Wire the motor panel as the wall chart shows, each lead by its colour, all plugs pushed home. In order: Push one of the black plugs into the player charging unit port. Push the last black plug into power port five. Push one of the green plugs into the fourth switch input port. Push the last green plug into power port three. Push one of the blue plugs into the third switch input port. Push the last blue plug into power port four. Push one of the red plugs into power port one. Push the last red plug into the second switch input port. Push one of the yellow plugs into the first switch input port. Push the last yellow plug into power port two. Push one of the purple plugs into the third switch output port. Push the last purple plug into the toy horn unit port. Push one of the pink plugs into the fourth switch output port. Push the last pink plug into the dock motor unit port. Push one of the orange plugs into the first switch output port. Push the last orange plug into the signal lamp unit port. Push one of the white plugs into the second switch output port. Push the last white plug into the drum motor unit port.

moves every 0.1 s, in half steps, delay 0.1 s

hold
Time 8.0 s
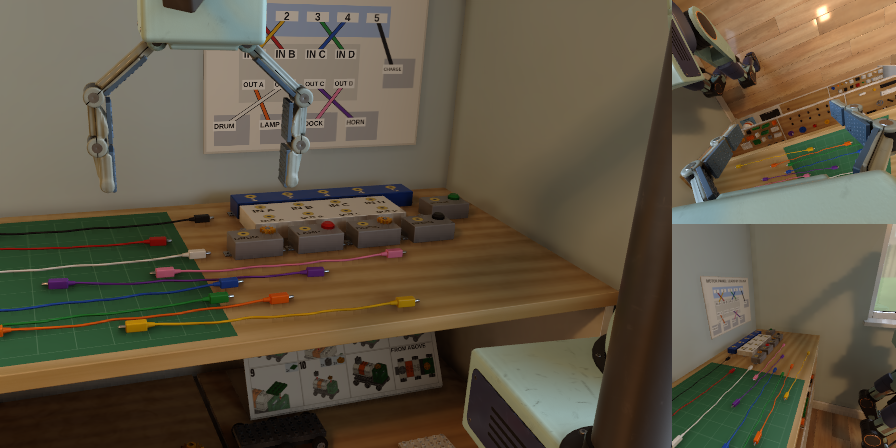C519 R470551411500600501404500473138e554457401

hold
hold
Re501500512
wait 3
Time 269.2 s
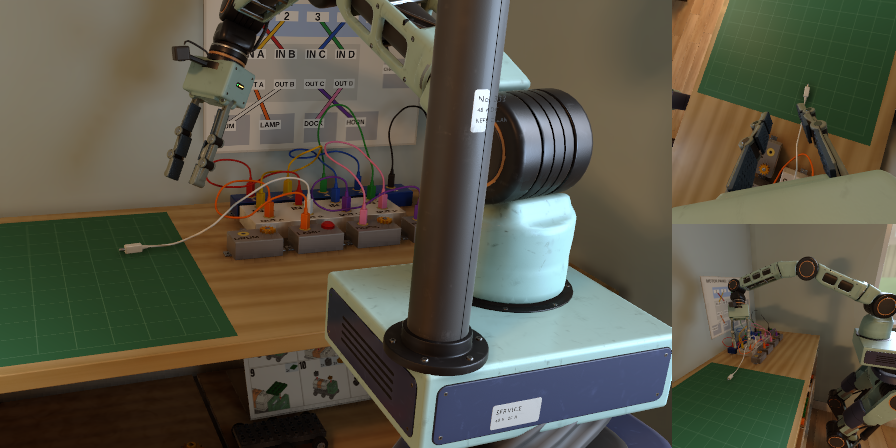C519 R439592559467587463425501566046e500511509

R462526508487530517500
R470532504487532517500
R477538500489532518500
R480544498491530516500
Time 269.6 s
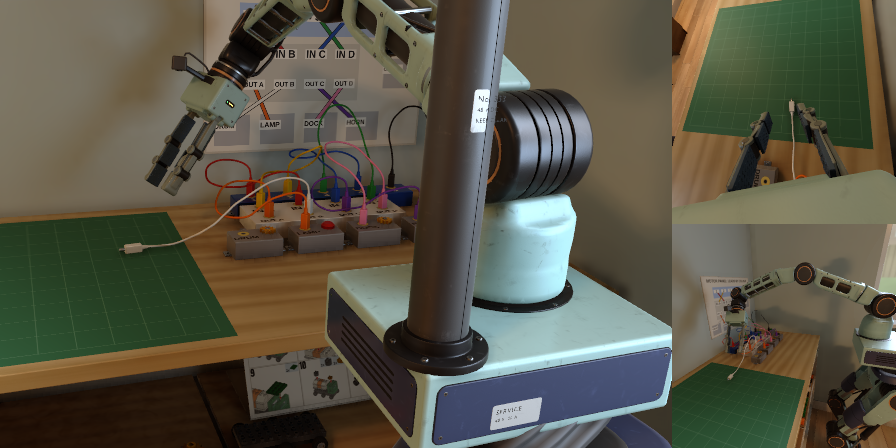C519 R431598560448577463443501582046e503512511

R482542497494524515500
R487540496495518511500
R490532497496514507500
R492524498498508506500
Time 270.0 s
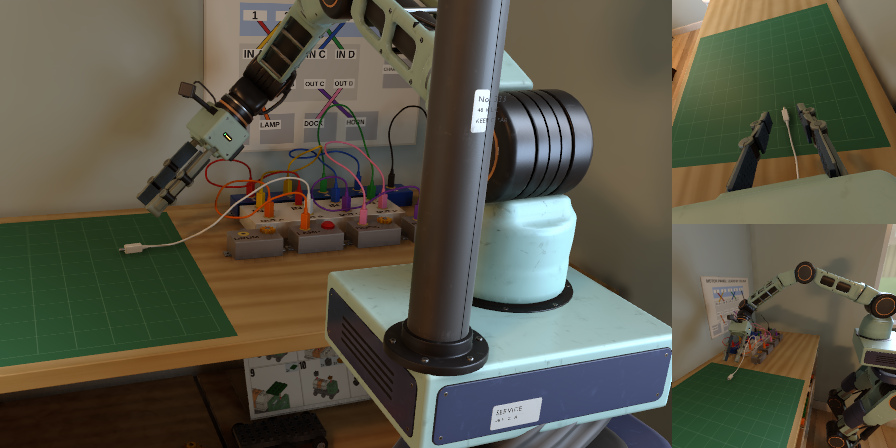C519 R428607560436570469457500590046e506513513

R494514498499504502500
R498508499500502500500
hold
hold
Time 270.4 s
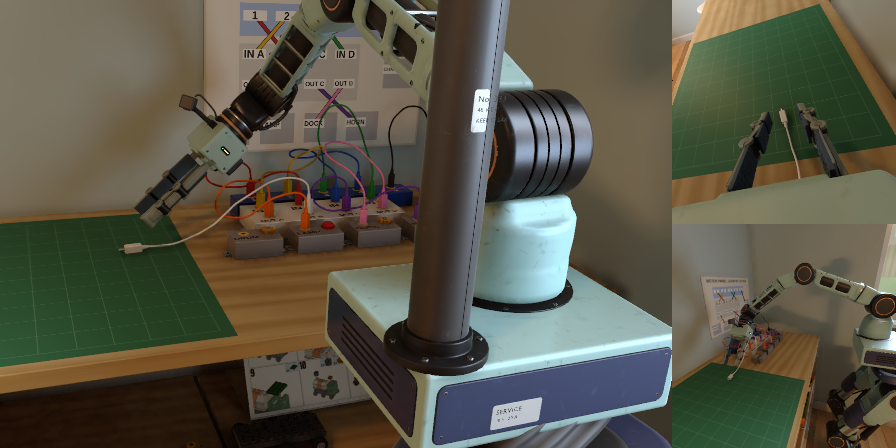C519 R427610559433569471460500592046e506513513

hold
R498502499500500500481
R497506497500498500500
R494516492500496500500
R489526489500494500500
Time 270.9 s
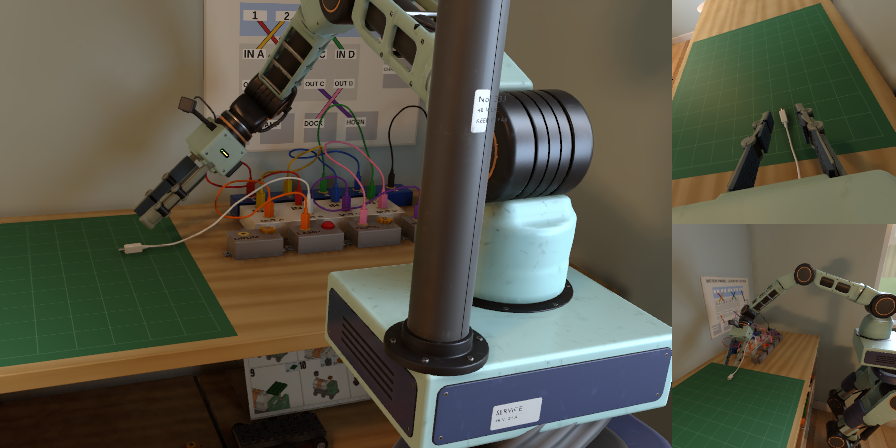C519 R426611559434569470458500591029e505515514

R487534488500492500500
R487538488500492500500
R490530491
R495522496
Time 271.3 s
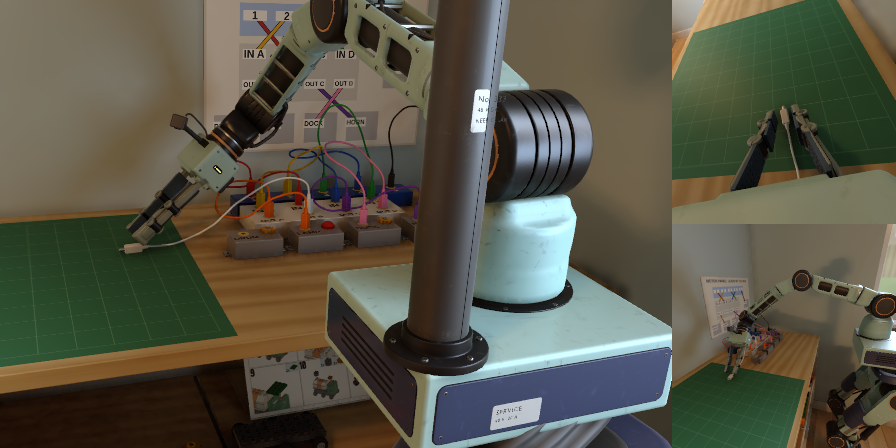C519 R424619556436569466454500589027e503522515

R498512499
hold
R500500500
R500500500500500500485
hold
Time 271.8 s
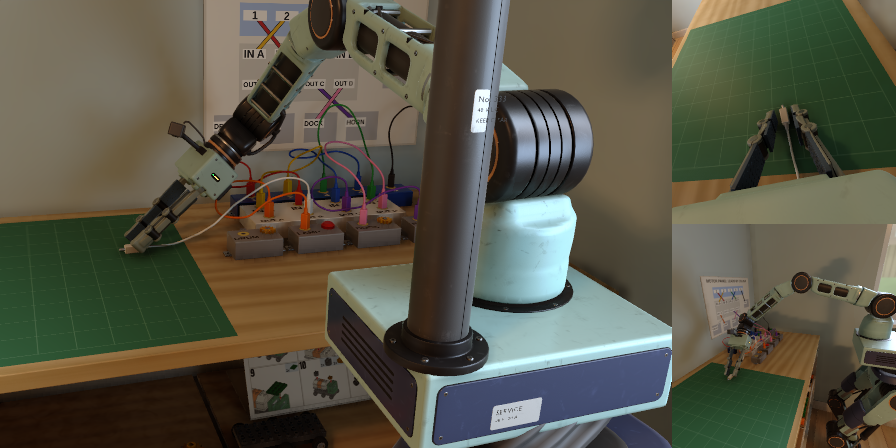C519 R423620556435569467454500589027e503523515

hold
hold
hold
R500504500
R500508500
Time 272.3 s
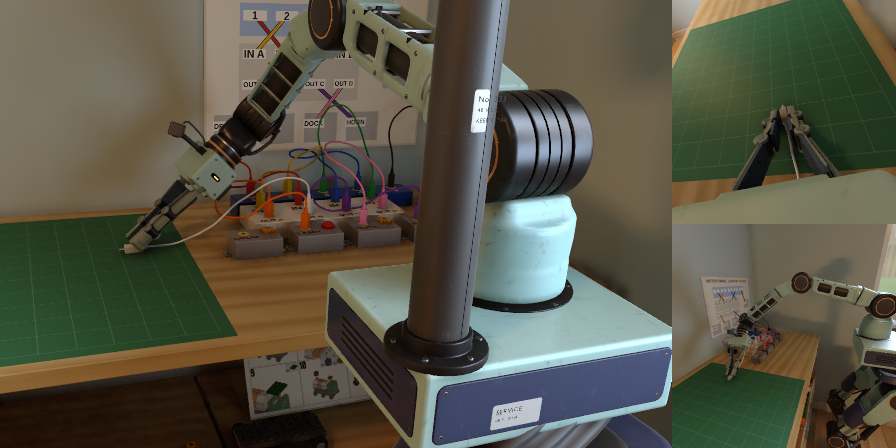C519 R423620556435569467454500589013e503523515

R500512500
R500514500
hold
hold
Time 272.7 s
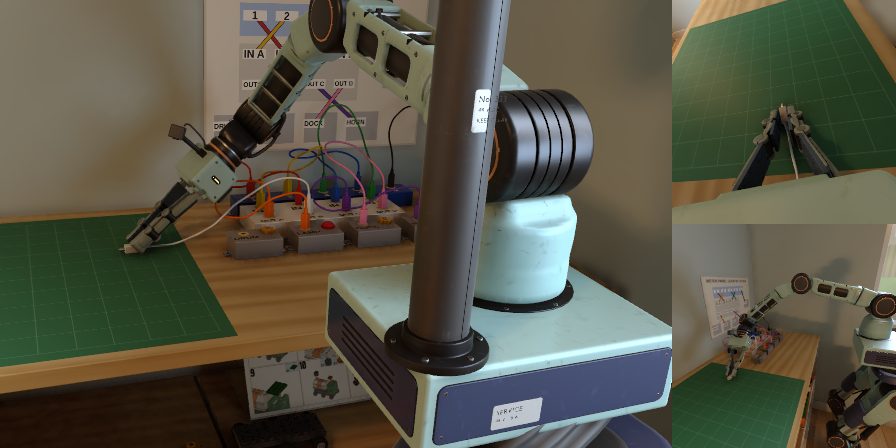C519 R423621556435568467454500589013e503524515

R500506500501500498493
R500506500501500498493
R500506500500500500493
hold
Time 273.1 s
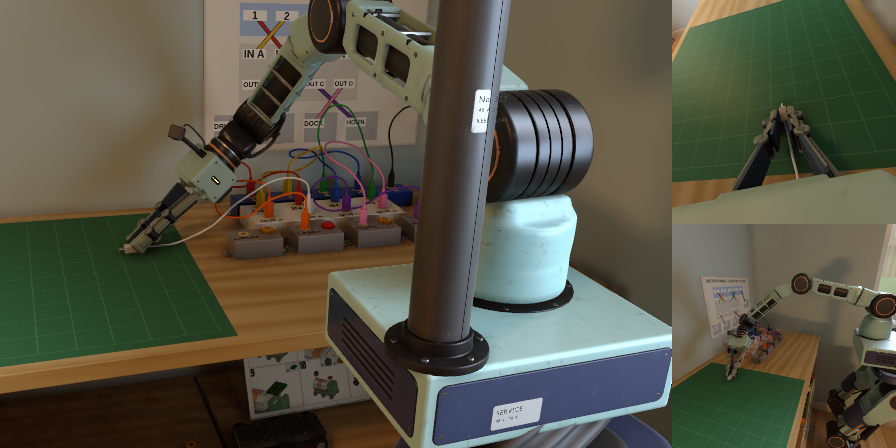C519 R423621556435568466454500589012e503524515

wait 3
R500502500
R502496501
R504486501501500498500
R507472504503498497500
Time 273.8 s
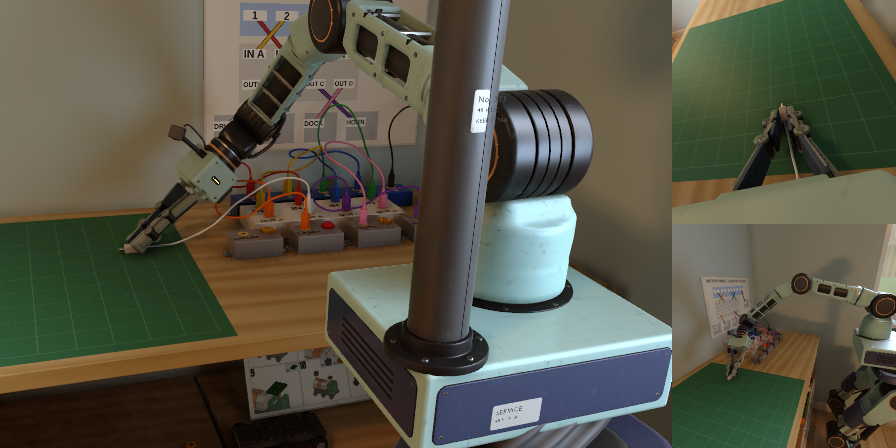C519 R424621556435569467454500589012e503523515

R511462505504494493500
R515456506506492485500
R518452509510490480500
R519452507515488477500
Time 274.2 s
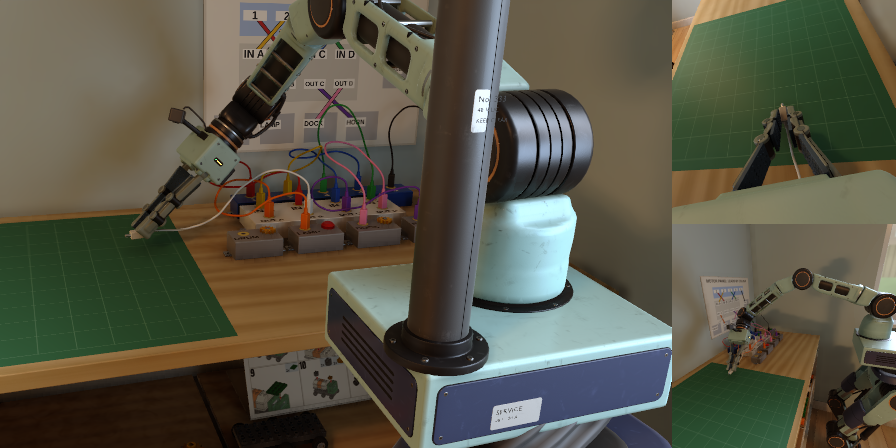C519 R426612558442575467451500587012e501516512

R520454510518486474500
R520454510518486472500
R520456510519486470500
R521458506521484470500
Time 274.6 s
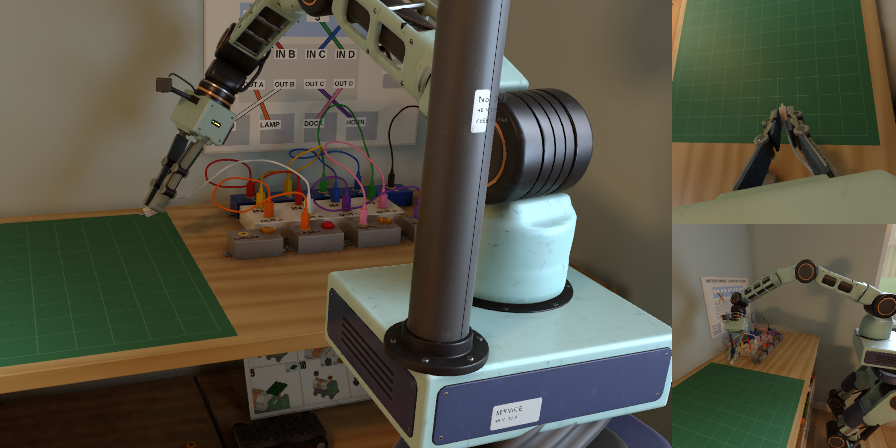C519 R431602560462588473442499581012e495509505

R520462503522484473500
R523470498522484473500
R527480491522486473500
R530490481523486475500e469458439
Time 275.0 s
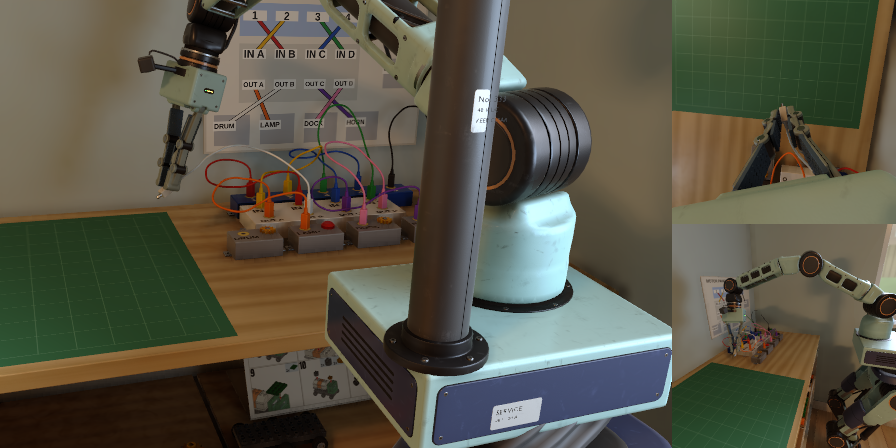C519 R436594560484598486432500574012e490501495

R532500476523484475500
R535506470526484474500
R536510468525486476500
R537512465527486476500
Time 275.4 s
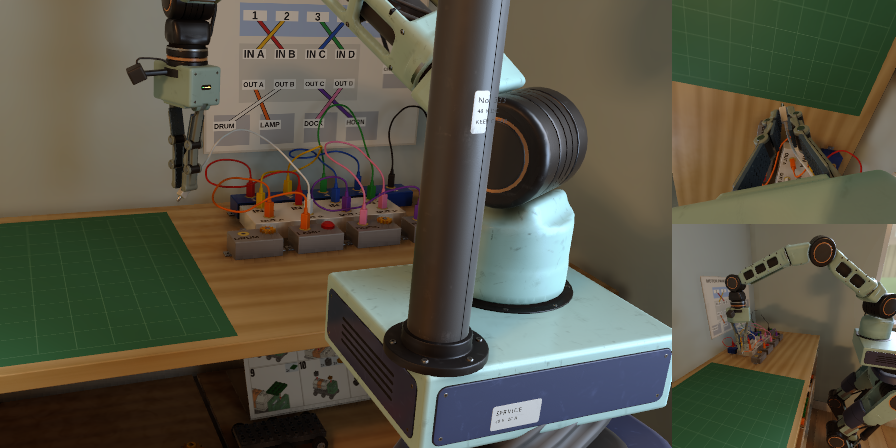C519 R443594555502600503424499565012e484492480

R536514467527486476500
R533514470527486478500
R532518474529484479500
R533522480531484479500
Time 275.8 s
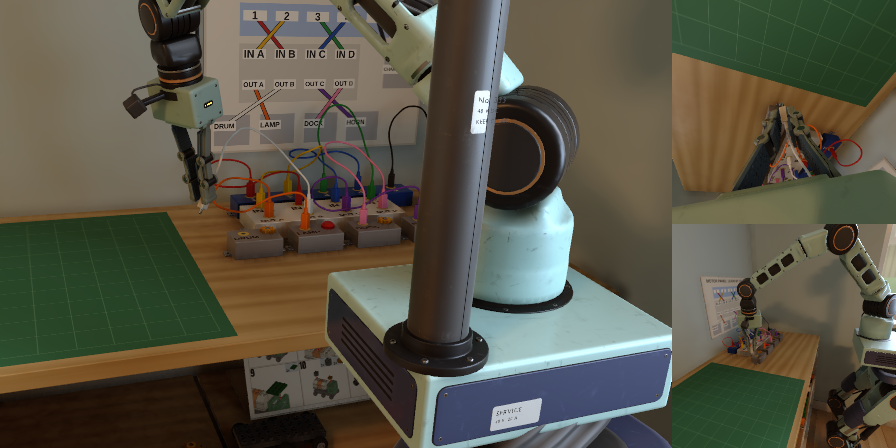C519 R451597548516595525417499556012e480486464

R530524490531486479500
R527524501530486481500
R523522513527488485500
R523518523525490486500
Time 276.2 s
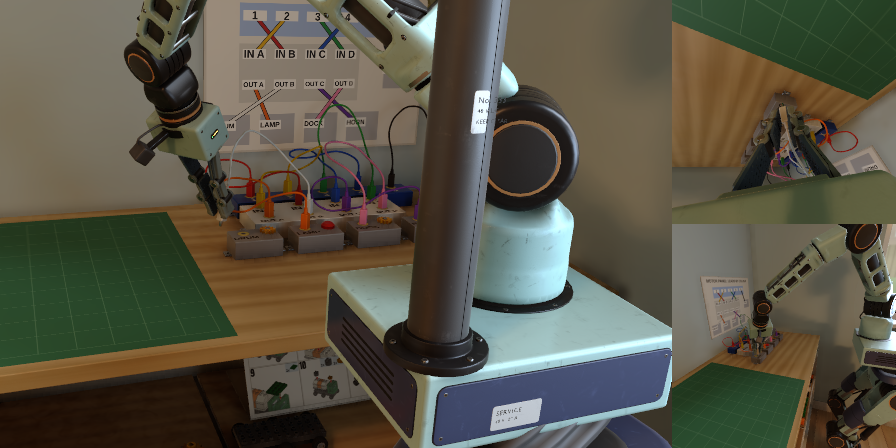C519 R457602547525584548411500546012e472491450

R522514533522490489500
R517512536516492494500
R516510533509496496500
R511506526505498497500
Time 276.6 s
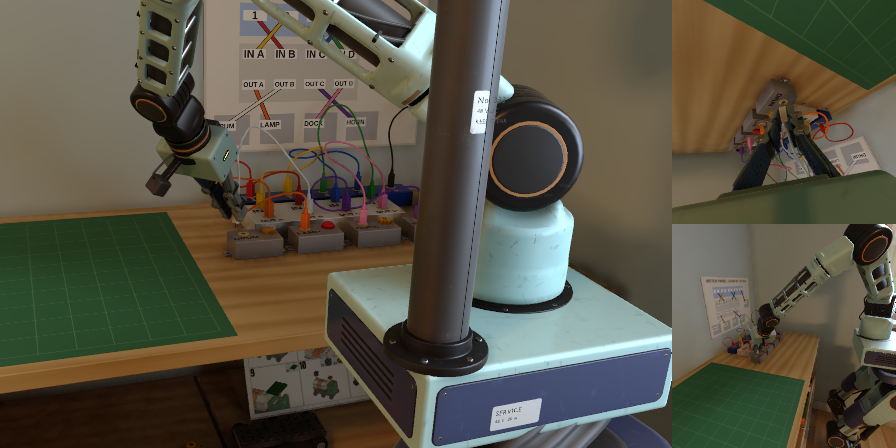C519 R461605554527575560409500541012e466498446

R509504519
R506502510
R501500504
hold
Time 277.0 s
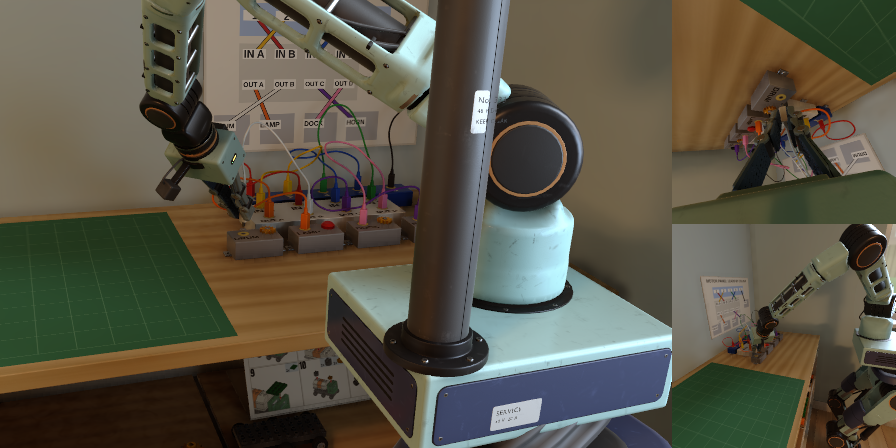C519 R463606557527574562408500540012e466499448

hold
hold
R501504498
R501508498
R500510500
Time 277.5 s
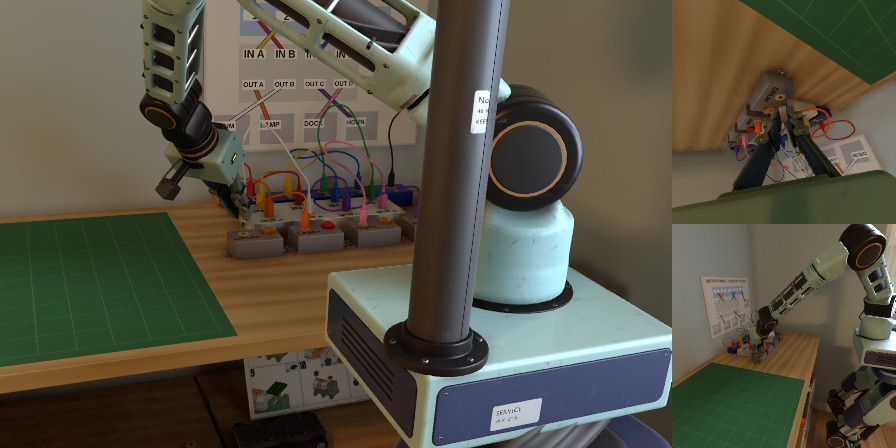C519 R463606557527574562408500540012e465500448

R500512500
R500514500
R500512500
R500510500
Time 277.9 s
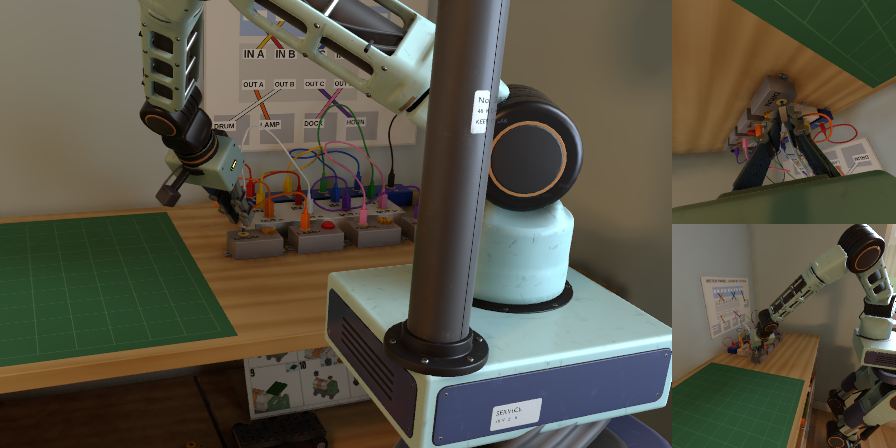C519 R463609557527574562408500540012e464502448

R502512501
R502516501
R502520501
R502522501
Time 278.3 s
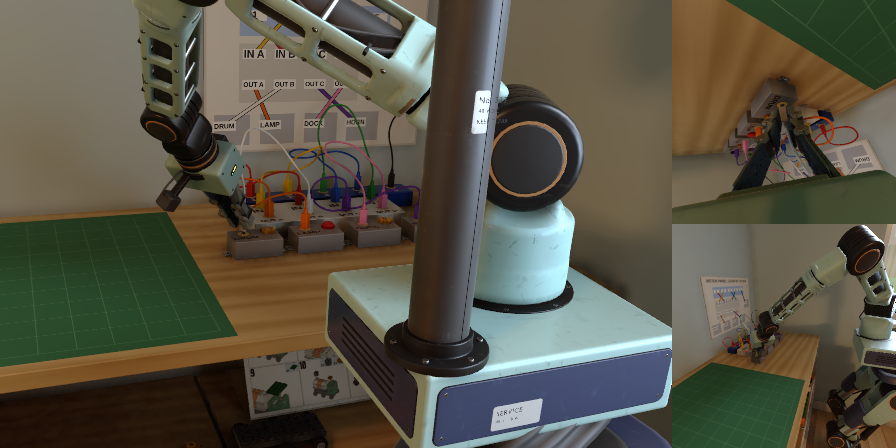C519 R463610557527574562408499540012e464503448

R501526502
R501524502
R501524502
hold
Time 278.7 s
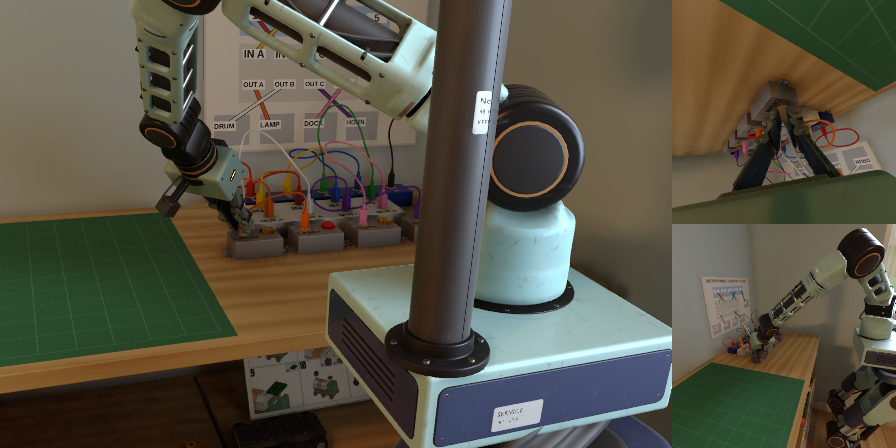C519 R463611557527573563408499540012e463505448

hold
R502516501
R502506501
R502502499
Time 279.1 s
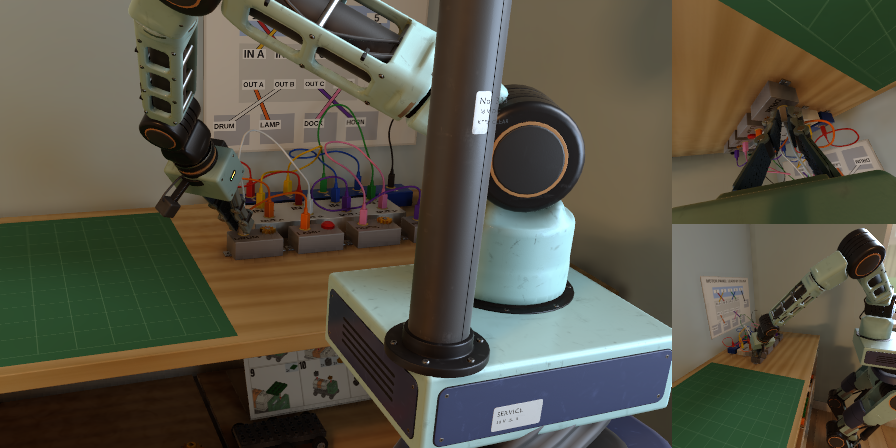C519 R463611557527573563408500540012e463504448

R502498499
hold
R501498498500500500500
hold
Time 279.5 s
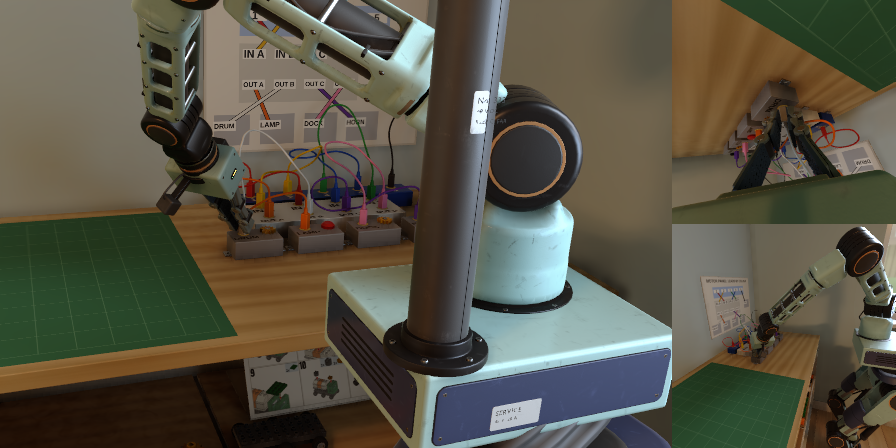C519 R463611557526574562408499540012e464503448

hold
R501498498500500500512
hold
hold
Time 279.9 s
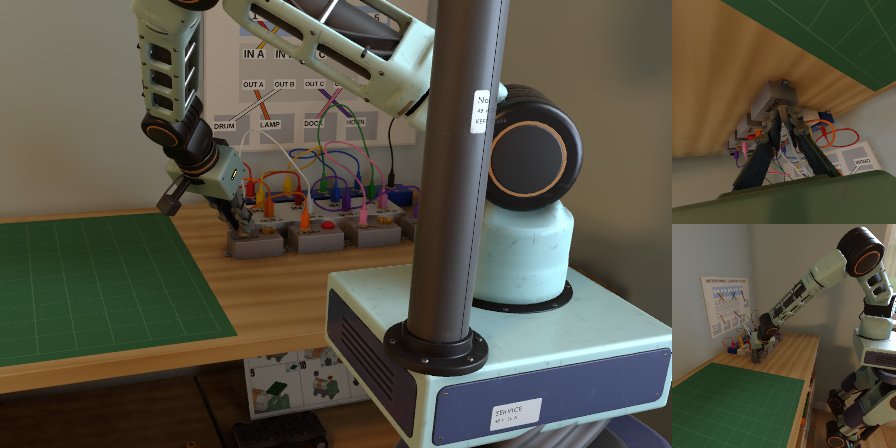C519 R463611557526574562408499540020e463503448

hold
hold
R500498500
R499494498
R497490495
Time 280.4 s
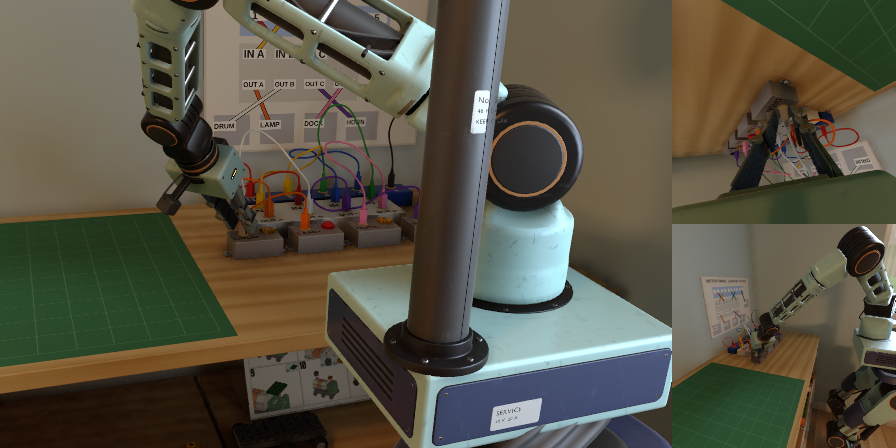C519 R463611557526574562408499540024e464503447

R494480490
R492470483
R492458477498498499500
R495448474498494499500
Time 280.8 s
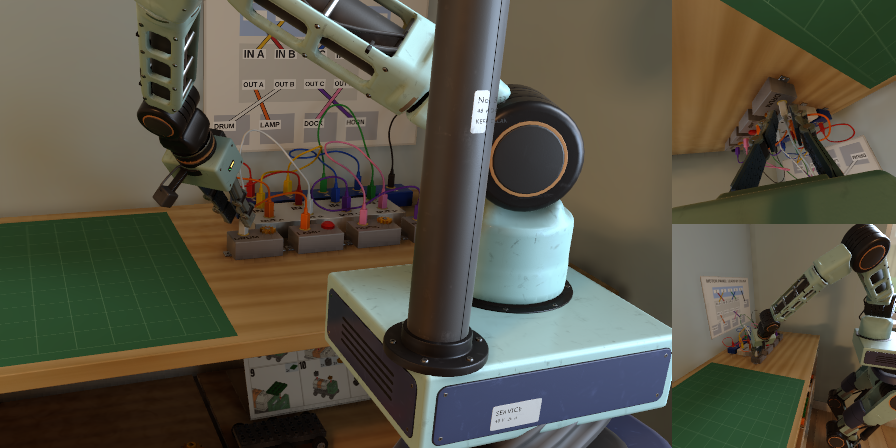C519 R461605554526574562408499539024e466498444

R504446472496492501500
R516446473496488501500
R538450475495484503500
R563460476493480502500
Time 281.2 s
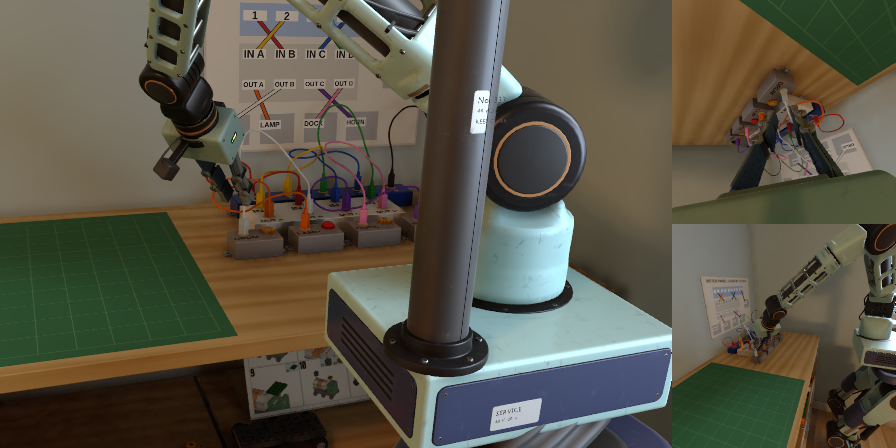C519 R463593548520576562405499531024e476484439

R581472479491480502540
R592480482492480500540
R594486483494480500540
R587490485494482500540
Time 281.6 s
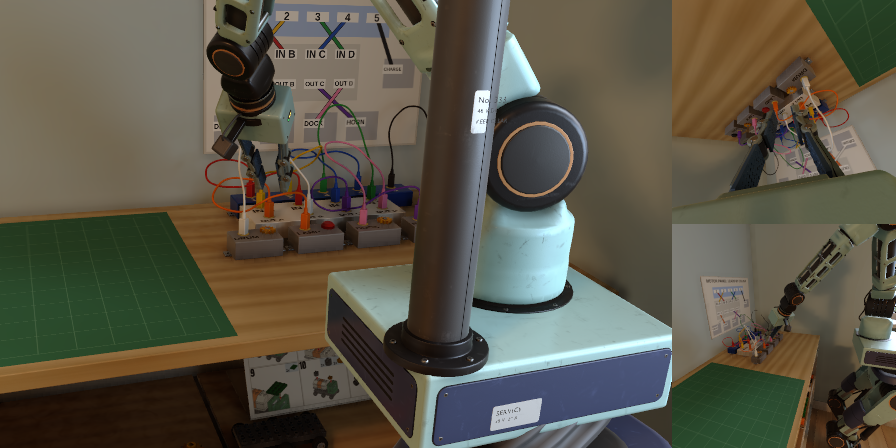C519 R482587543509579560401499516038e494469440

R570492488494488500540
R548496491496492499540
R527498493498496499540
R511498497498498499540
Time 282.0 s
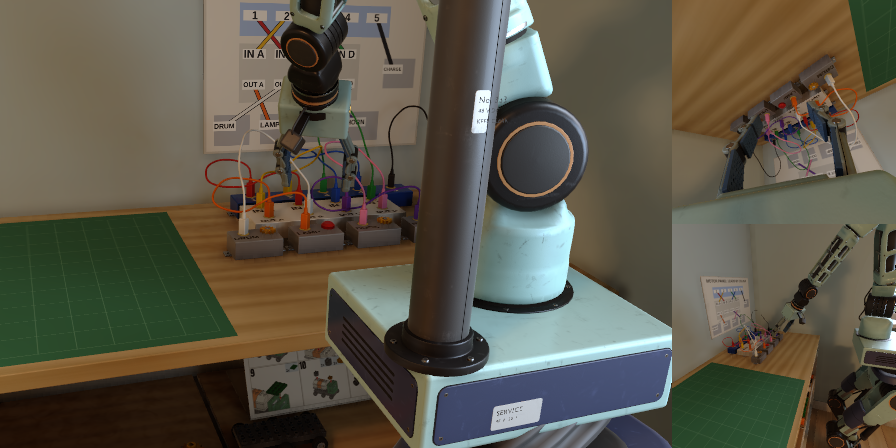C519 R495586540503581558400499506094e504463441

R506498502499500498537
hold
hold
hold
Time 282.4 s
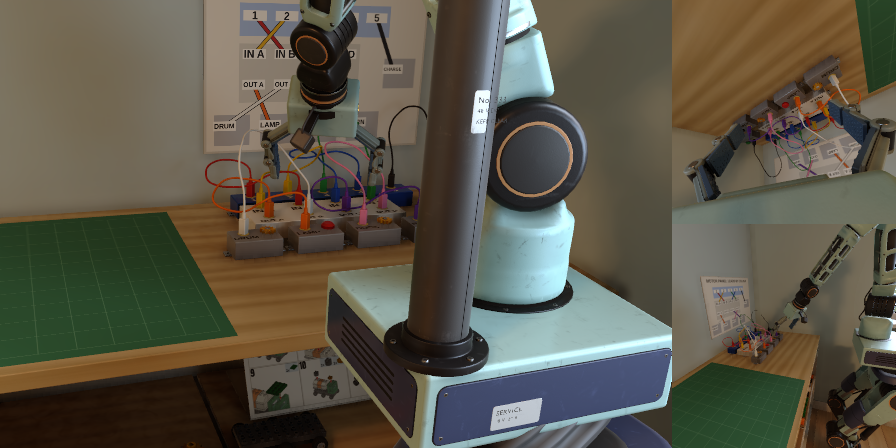C519 R496585541503582558400500506138e505463442

hold
hold
hold
hold
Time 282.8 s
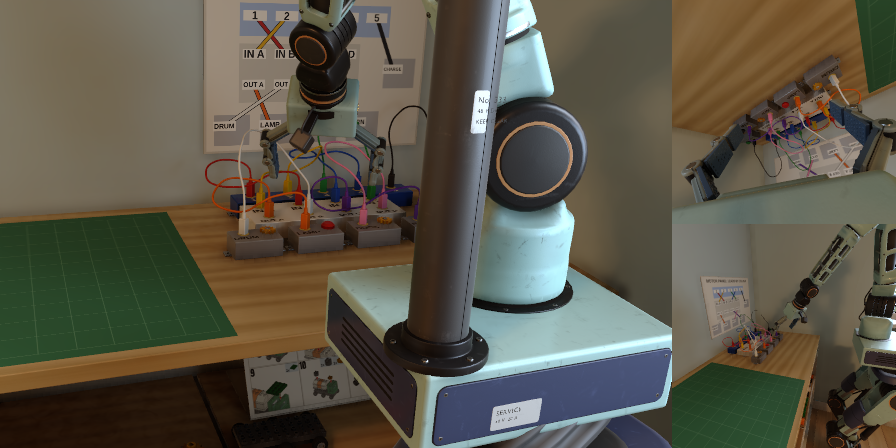C519 R496585541503582558400500506138e505463442

hold
hold
hold
hold
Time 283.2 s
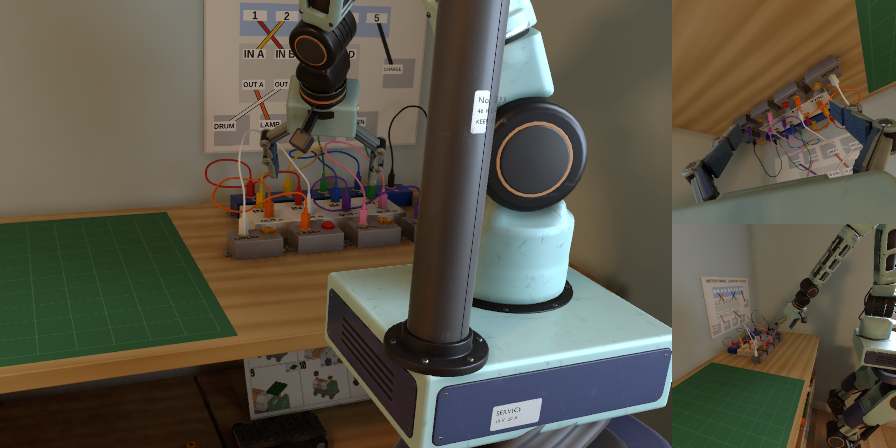C519 R496585541503582558400500506138e505463442

done
